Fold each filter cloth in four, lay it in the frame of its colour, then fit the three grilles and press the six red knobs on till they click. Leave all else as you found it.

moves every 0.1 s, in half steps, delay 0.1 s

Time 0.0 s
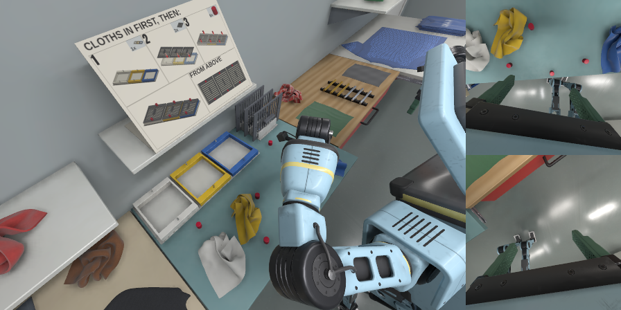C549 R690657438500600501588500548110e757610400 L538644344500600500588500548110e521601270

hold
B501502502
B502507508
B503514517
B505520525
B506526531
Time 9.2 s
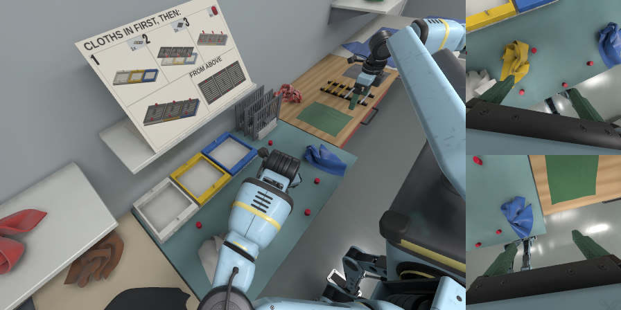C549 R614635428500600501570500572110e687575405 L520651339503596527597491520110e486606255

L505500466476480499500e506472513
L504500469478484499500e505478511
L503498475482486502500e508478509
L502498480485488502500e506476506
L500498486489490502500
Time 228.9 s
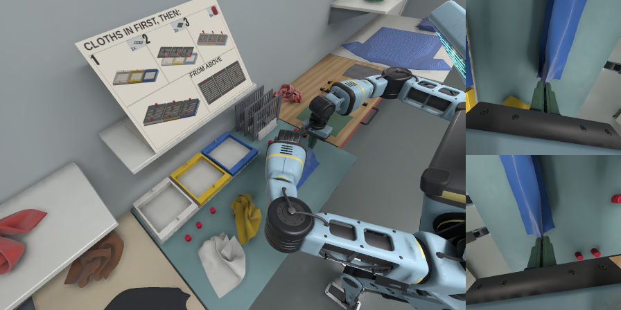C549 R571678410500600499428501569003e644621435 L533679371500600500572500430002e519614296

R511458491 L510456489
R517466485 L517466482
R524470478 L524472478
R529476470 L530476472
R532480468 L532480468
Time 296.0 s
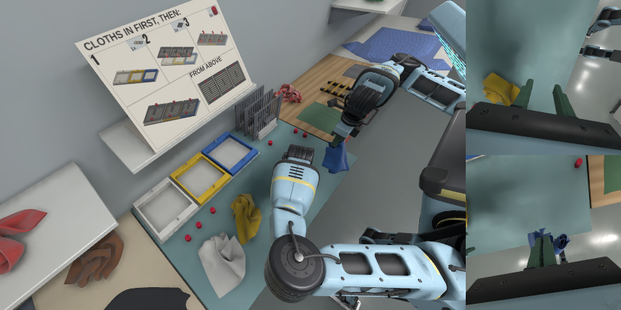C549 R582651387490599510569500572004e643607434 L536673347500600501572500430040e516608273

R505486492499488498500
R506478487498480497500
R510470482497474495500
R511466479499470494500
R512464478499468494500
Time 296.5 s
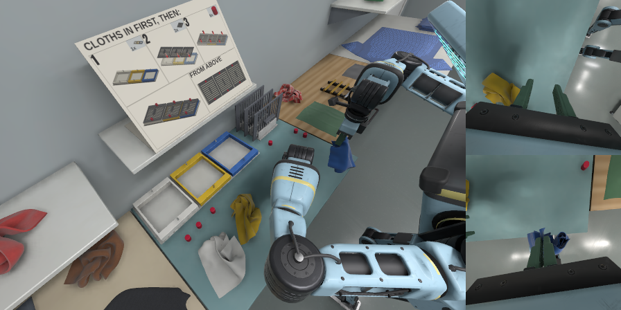C549 R584645383491599507556499583004e642605434 L536673347500600501572500430040e516608273

R512462478496468493500e496470490
R513462480496468493500e505456492
R513462480496466493500e502464492
R512464478496466493500e498466489
R512464478497468495500e500462486
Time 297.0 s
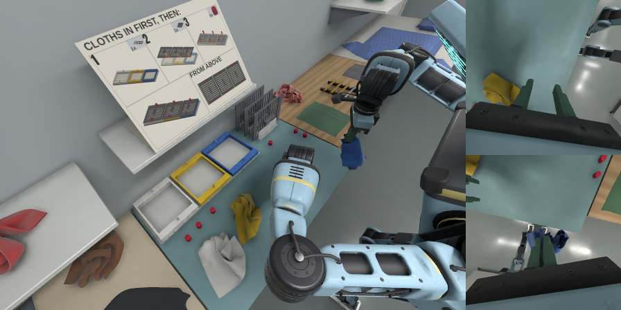C549 R588635377496600502527499596004e642597432 L536673347500600501572500430040e517608273

R514470477499468494500e497472488
R514476477500466496500e493484488
R514482477498466497500e492492491
R517492478499466498500e499488494
R517498478500466500500e503480493
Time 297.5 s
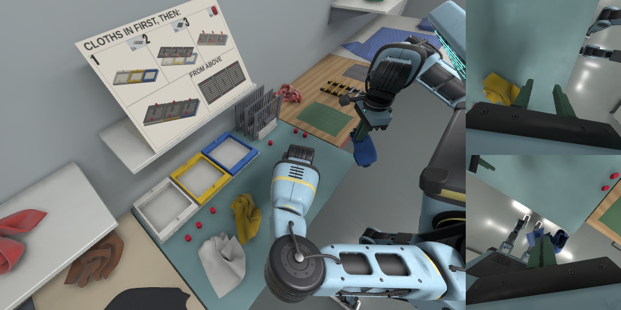C549 R591628371500600500496500600004e641591429 L536673347500600501572500430040e516608273

R516498476500466500500e500484493
R516500476499468498500
R515500479499470498500
R512500481498472501500
R509500485498478501500
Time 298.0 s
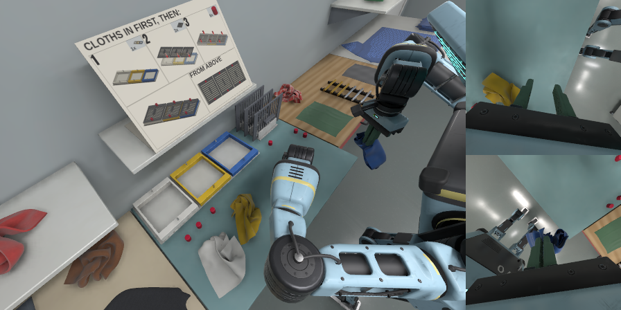C549 R596628365500600500466500594004e640589427 L536673347500600501572500430040e516608273

R508500490500484500500
R506500494
R502500496500496500500
hold
hold
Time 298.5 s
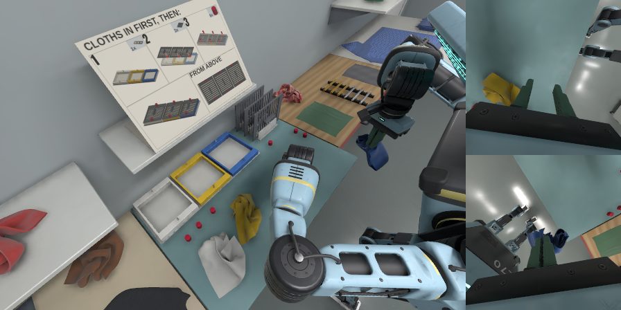C549 R597628363500600500456500590004e639589426 L536673347500600501572500430040e516608273

hold
R498502501
R497504502 L499500498
R493510507500502500500 L495500496
R487518513500504500500 L493500493
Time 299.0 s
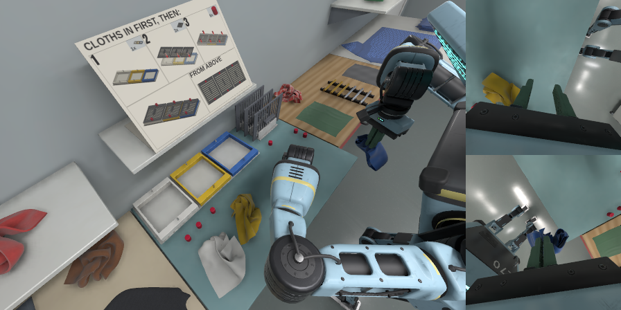C549 R597629363500600500456500590004e639590426 L536673347500600501572500430040e516608272

R479530523500508500500 L488500489
R472538527500510500500 L485500483
R470544531500510500500 L484500482
R468546532500510500500 L483500480
R466548533500510500500e500524507 L483500480
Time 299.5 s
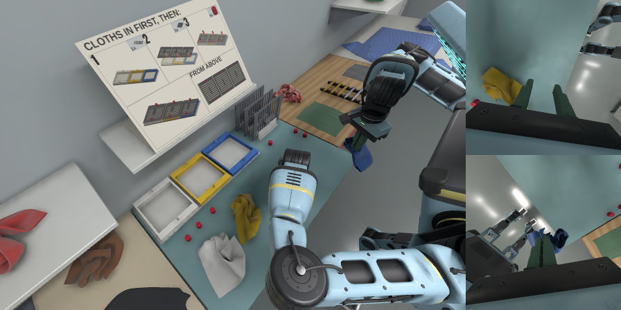C549 R590638370500600500464500593004e638595429 L532673343500600501572500430040e517609268

R466548533500510500500 L481500481
R467546535501512502500 L481500481
R467548535500512500500 L482500478
R466546533500510500500 L483498480
R467548530503510501500 L481500481
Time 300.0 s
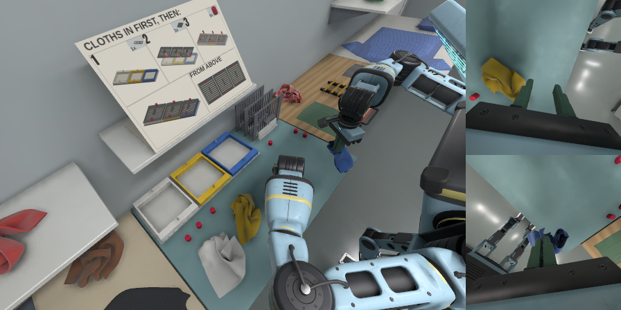C549 R581651379501600499474501597004e638603431 L527673337500600501572500430040e517610261

R469546526501510502500 L483500485
R472546522500510500500 L486500485
R476544518500508500500 L492500491
R479542511501508502500e490516495 L494500494
R482542504501506502500e489512493
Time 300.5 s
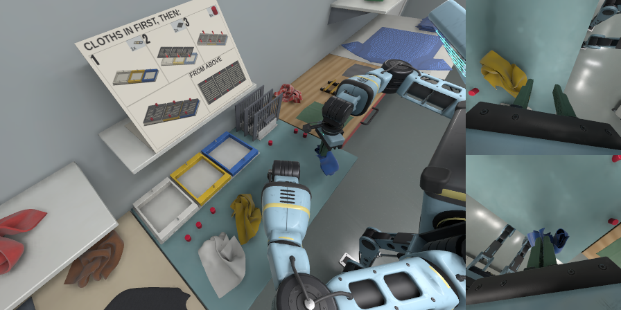C549 R572665386500600500483500599004e635611430 L524673334500600500572500430040e518611256

R484540501500506500500
R483540499500506500500
R483542499500506500500
R483538499500504500500
R481534500500504500500
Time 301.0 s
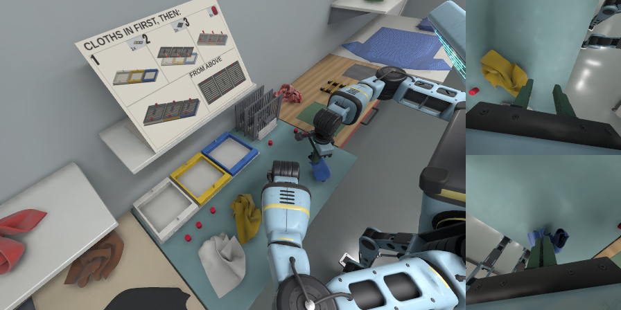C549 R567676386501600500488500599004e632617427 L523673334500600500572500430040e518611256

R478532499
R477530500
R477526500
R476524499
R474524500
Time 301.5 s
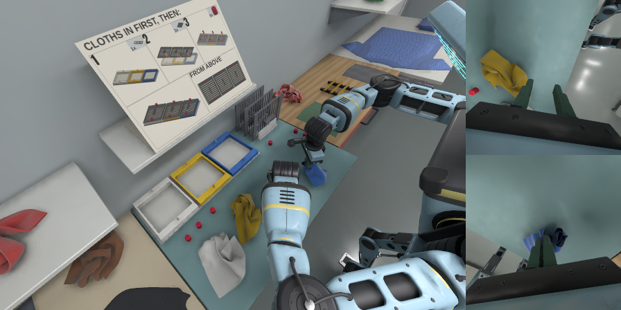C549 R562683386501600500489500599004e629621424 L523673334500600500572500430040e518611256

R474526500
R476526499
R476524499
R474522500
R474520500
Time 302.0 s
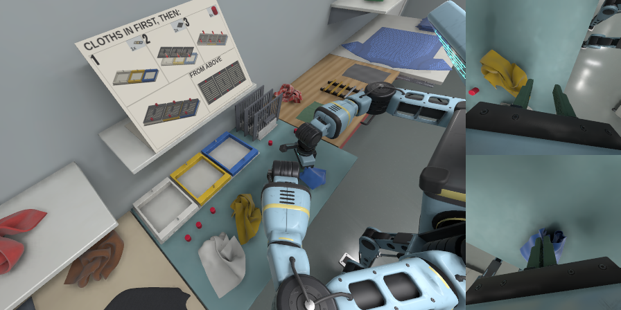C549 R555690386501600500489500599004e624625419 L523673334500600500572500430040e518611256

R477518500
R478518499
R478516499
R478514499
R478512499
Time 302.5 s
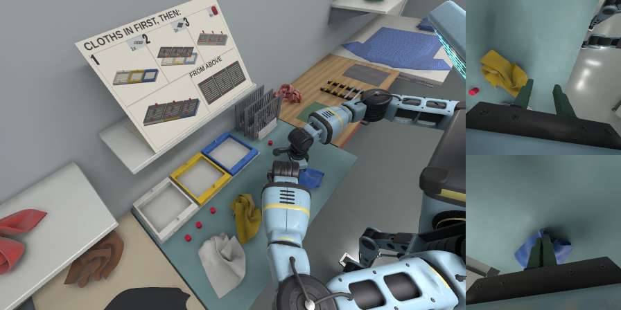C549 R549695385501600500489500599004e620629413 L523673334500600500572500430040e518611256

R480512498
R484510501
R488508500
R493504500501502502500
hold
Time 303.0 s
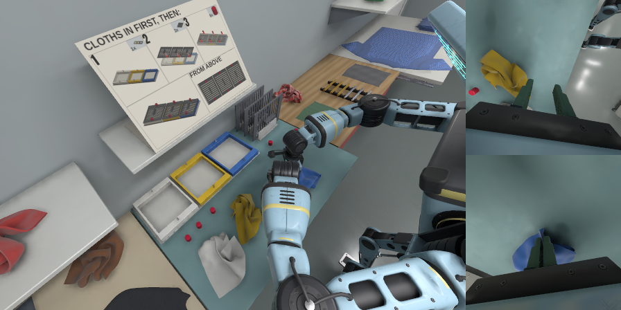C549 R544698385501600500490500599004e617631407 L523673334500600500572500430040e518611256

hold
hold
hold
R500500500500500500514
R500500500500500500505
R500498500498498501523
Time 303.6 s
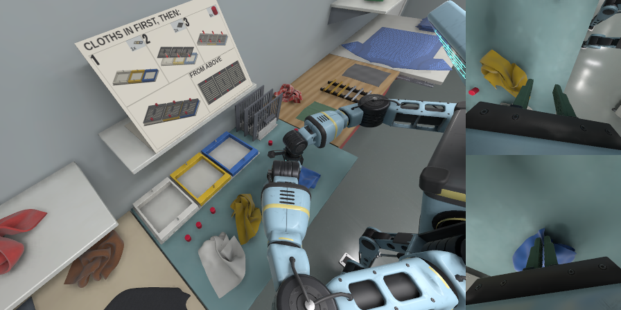C549 R544698385500600500490500600013e617631408 L523673334500600500572500430040e518611256

R498494501
R497488499500500500508
R499480498e498482501
R502476499
R501470502
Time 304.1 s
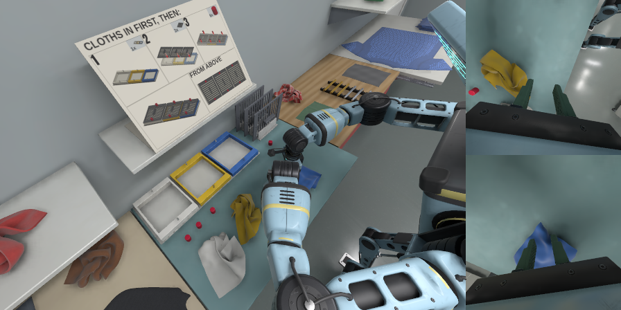C549 R544695385500600500489500599030e617629408 L523673334500600500572500430040e518611256

R503468501500498500507
R510466501500494500500
R517468504500492500509
R525470506499490498500
R529470505499486498510
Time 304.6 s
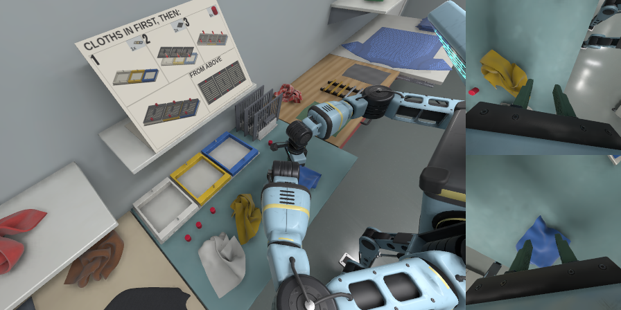C549 R547685386500600500484500599046e619623413 L523673334500600500572500430040e518611256

R529470505500486500500
R528474506500488500504
R522480505500490500500
R514486503500492500500e510486513
R507492500e503488505
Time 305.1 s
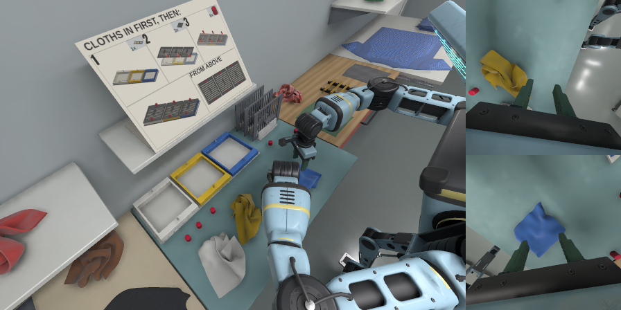C549 R554679387499600500474500596060e624620419 L523673334500600500572500430040e518611256

R504496500499498498500
hold
hold
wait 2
R499502498
R497504499
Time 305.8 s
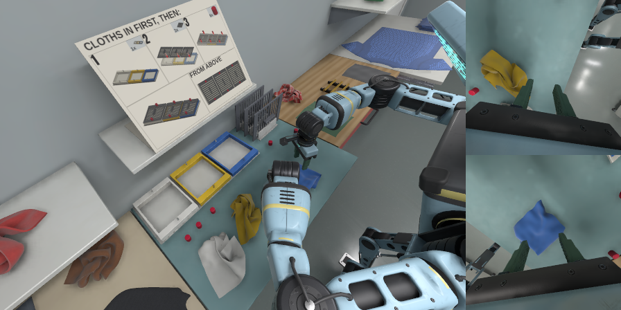C549 R554678387500600500472500596060e624619420 L523673334500600500572500430040e518611256

R494508499500504500500
R490512499500508500493
R483520496500512500500
R476528496500514500494
R472532494501518502500
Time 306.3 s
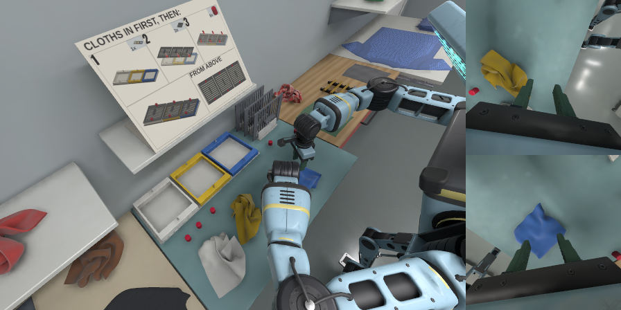C549 R551682387500600500479500598048e622622416 L523673334500600500572500430040e518611256

R470534493501520502494
R471532495500518500500
R475530497500516500500
R482524497501512502500
R488516496501508502500
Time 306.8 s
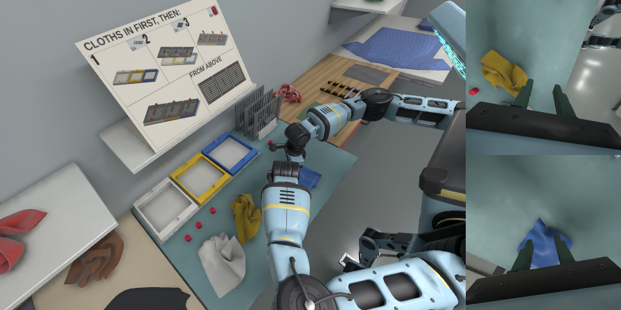C549 R544690386500600500494500600041e617626410 L523673334500600500572500430040e518611256

R492508498
R497504499500502500500
hold
R500500500
hold
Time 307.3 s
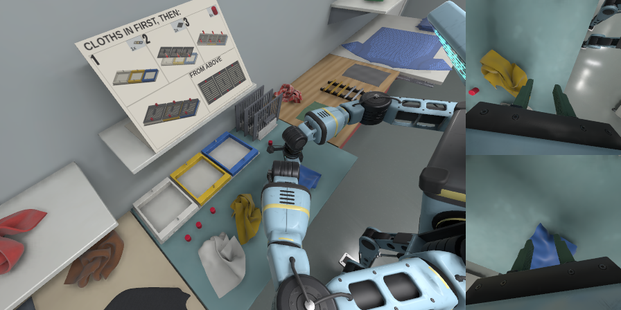C549 R543692385500600500498500600041e616627407 L523673334500600500572500430040e518611256

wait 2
R498502501
R496506500
R494510499
R493516500
R489522502
R488524500
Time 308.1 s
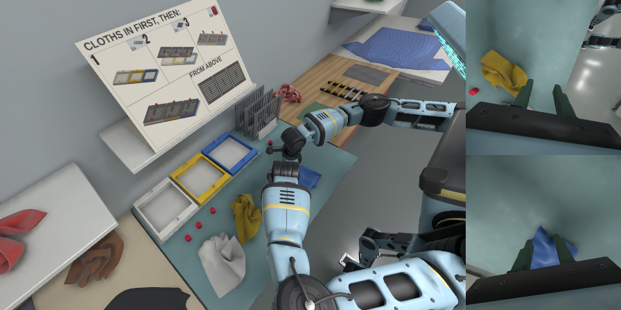C549 R541694385500600500498500600041e615629405 L523673334500600500572500430040e518611256

R493522500
R496520498
R497516499
R498512501
R501508502
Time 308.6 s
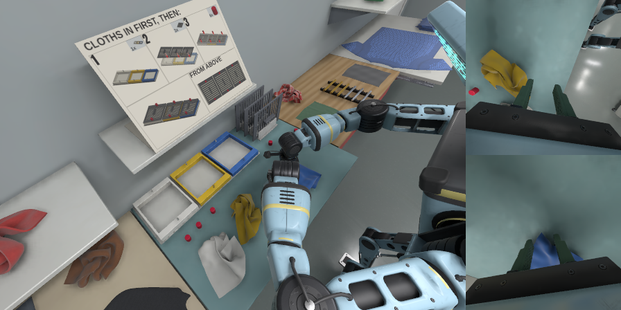C549 R540700385500600500498500600041e614632402 L523673334500600500572500430040e518611256

R500504500
hold
R500500500
hold
hold
R500500500500500500491
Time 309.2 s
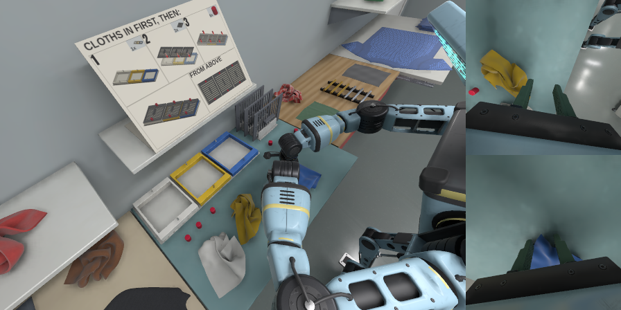C549 R540701385500600500498500600041e614633402 L523673334500600500572500430040e518611256

hold
hold
hold
R500500500500500500492
hold
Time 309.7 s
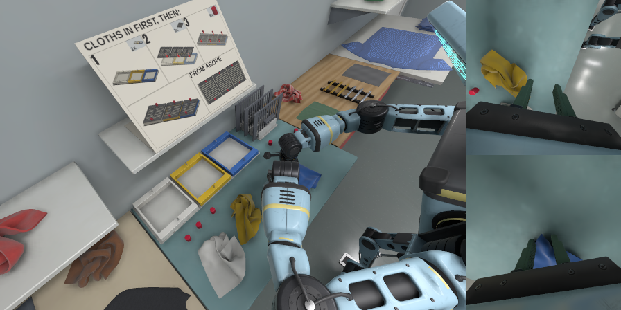C549 R540701385500600500498500600024e614633402 L523673334500600500572500430040e518611256

R500500500500500500491
hold
hold
hold
R500500500500500500494
hold
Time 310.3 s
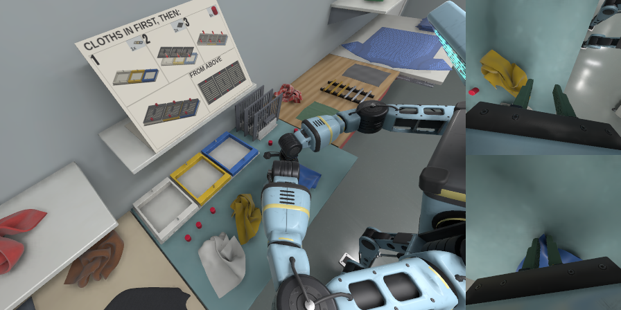C549 R540701385500600500498500600008e614633402 L523673334500600500572500430040e518611256

hold
hold
R500500500500500500495
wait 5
R500498500
R501496502
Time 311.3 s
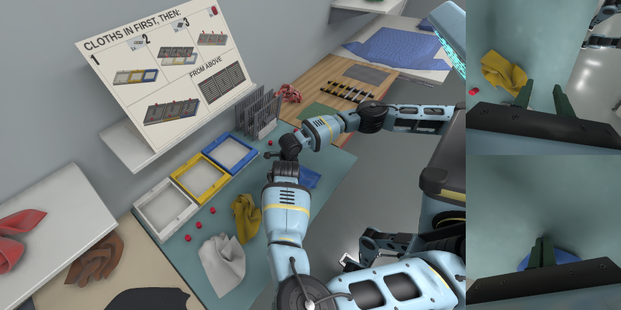C549 R540701385500600500498500600003e614633402 L523673334500600500572500430040e518611256

R506486501500498500500e502484511
R510474501
R516460499500496500500
R521448499499494498500
R524438501499492498500
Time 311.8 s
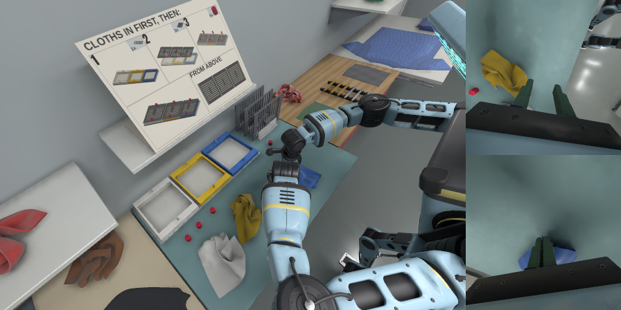C549 R543693385500600500495500600003e616627407 L523673334500600500572500430040e518611256

R528436499499490498500
R529436498500486500500
R528436496500482500500e517460527
R528436499499480498500e517458523
R529436498499480498500
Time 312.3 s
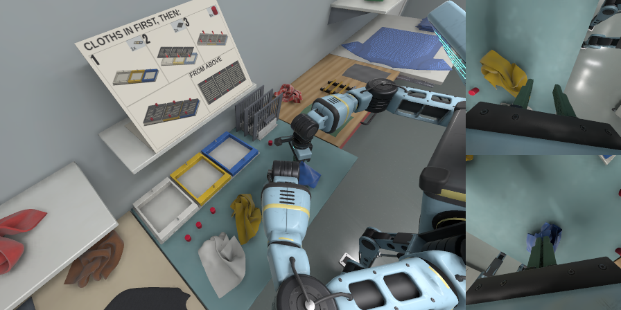C549 R551675385500600500481500598003e621617416 L523673334500600500572500430040e518611256

R528436496499480498500
R528436496500480500500
R528436496500480500500
R530436495499480498500
R530436495499480498500e516462511
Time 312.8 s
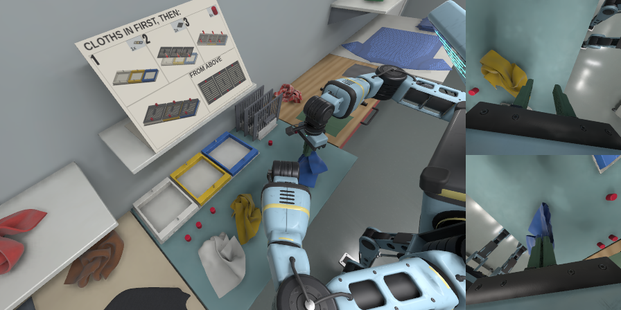C549 R559657384500600500463500593003e626608421 L523673334500600500572500430040e518611256

R530436491500480500500
R530438488500482500500
R530440484499484498500
R530440484499484498500
R531440481500484500500
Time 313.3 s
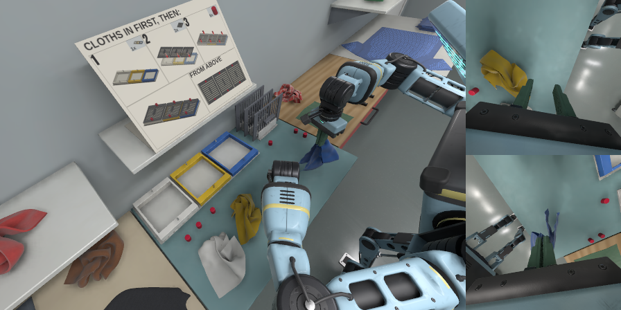C549 R566642381500600500449500586003e630601423 L523673334500600500572500430040e518611256

R531440481500484500500
R532440480502484499500e516450495 Le500498500
R531440481500484500500e521436492
R531440481499484498500e521444492
R531442481499484498500e520450490
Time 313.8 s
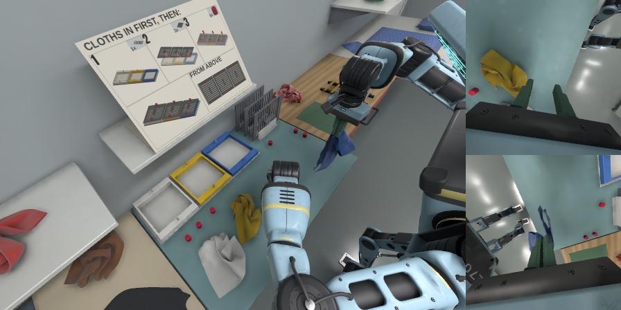C549 R576623375500600500435500576003e635586422 L523673334500600500572500430040e518610256

R527448483500486500500e520454490
R520458487500490500500e515470493
R515470490500492500500e507484496
R508484495e502492496
R503494498499498498500
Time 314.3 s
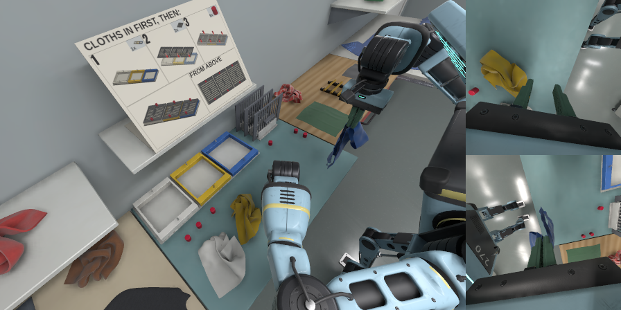C549 R581614372500600500428500570003e638579420 L523673334500600500572500430040e518610256

hold
R500498500
hold
hold
hold
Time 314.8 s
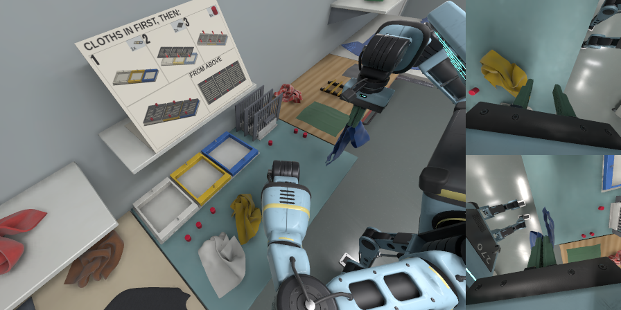C549 R581613372500600500428501570003e638579420 L523673334500600500572500430040e518610256

hold
hold
hold
hold
hold
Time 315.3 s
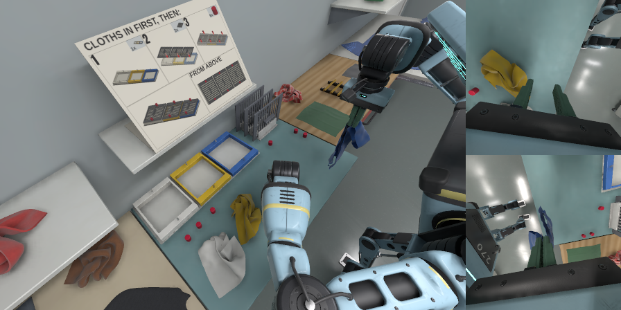C549 R581613372500600500428500570003e638579420 L523673334500600500572500430040e518610256

hold
hold
hold
hold
hold
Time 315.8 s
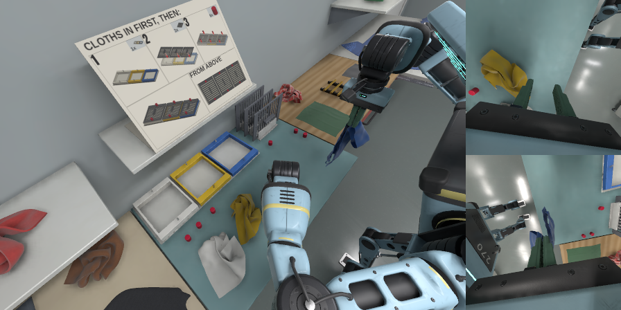C549 R581613372500600500428500570003e638579420 L523673334500600500572500430040e518610256

hold
hold
hold
hold
hold
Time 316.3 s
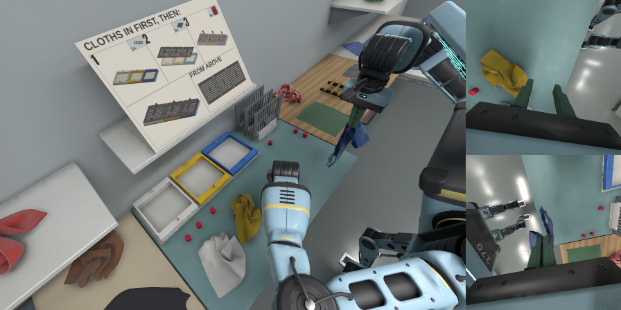C549 R581613372500600500428500570003e638579420 L523673334500600500572500430040e518610256

hold
hold
hold
hold
R499500498499500503500
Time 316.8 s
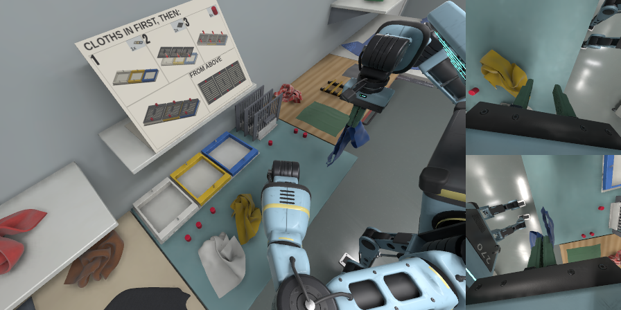C549 R581613372500600500428500570003e638579420 L523673334500600500572500430040e518610256

R499498498496500505500
R499496498491500508500
R496496498485500514500
R496494498481500519500
R495492496478500521500
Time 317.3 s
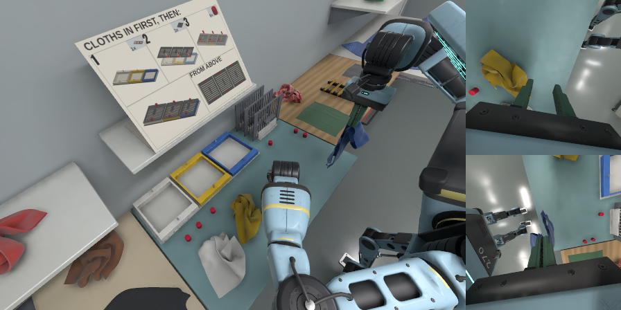C549 R580612371492599492428500570003e640581423 L523673334500600500572500430040e518610256

R496490493476500522500
R497490495476500522500
R495488496477500524500e536526534
R495488496477500524500
R495488496474498523500
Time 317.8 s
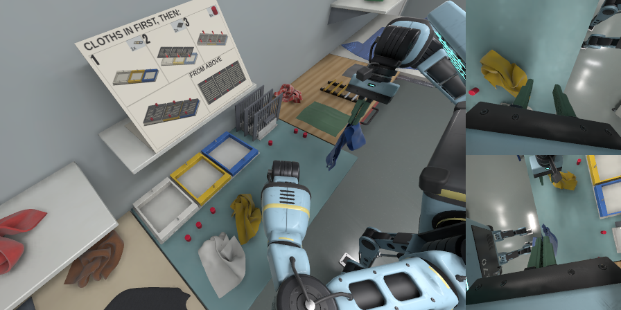C549 R579609370471591471428499570003e648588432 L523673334500600500572500430040e518610256

R495488496474498523500
R495486496477500524500
R497486495477500524500
R497488495476500522500
R498488497476500522500
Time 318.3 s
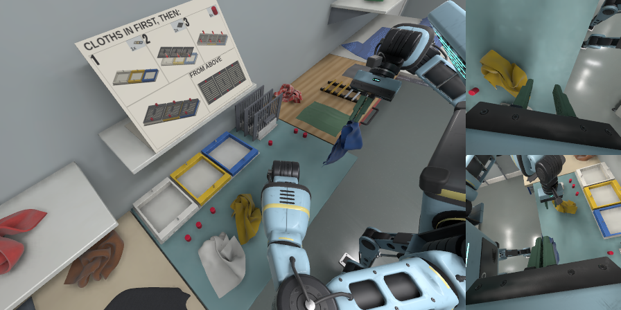C549 R578606369453574452428499569003e656598440 L523673334500600500572500430040e518610256

R498488497479500520500e527534516
R498490497483500515500e521522511
R499494498489500509500
R498498501494500506500
R497498499
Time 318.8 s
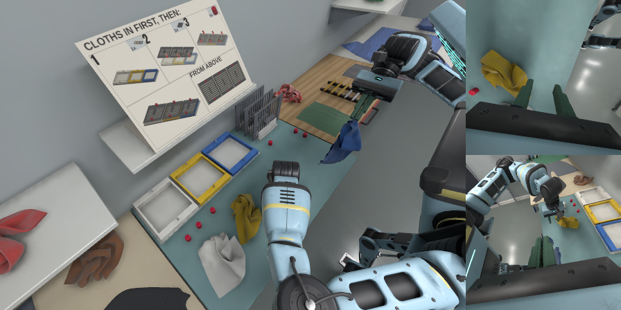C549 R578603368443558442428500569003e662606443 L523673334500600500572500430040e518610256

hold
hold
hold
R459558540
R423592574
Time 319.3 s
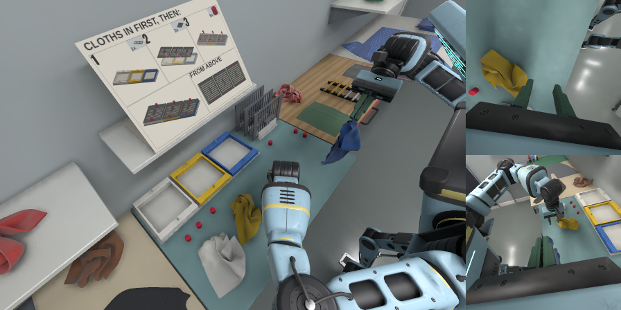C549 R574607371443558442428499570003e662610444 L524673333500600501572500430040e518610256

R440490559e477506493
R479380523e468432482
R501486497e499488498
R503638493e528576515
R499538506e511524507
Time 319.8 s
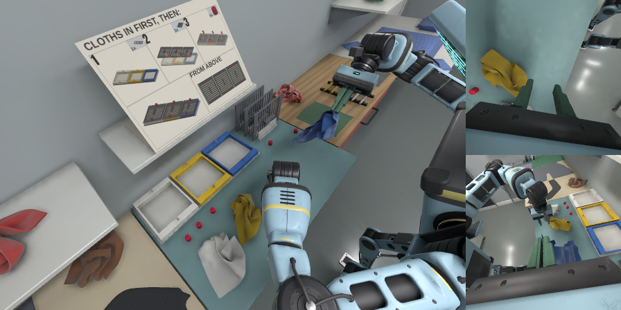C549 R567609377443558442428499569003e658609442 L524673333500600501572500430040e518610256

R500374507e477430486
R501466494e492476495
R501638490e522578512 L501502494500498500500
R501576502e515548509
R501426506e486458492
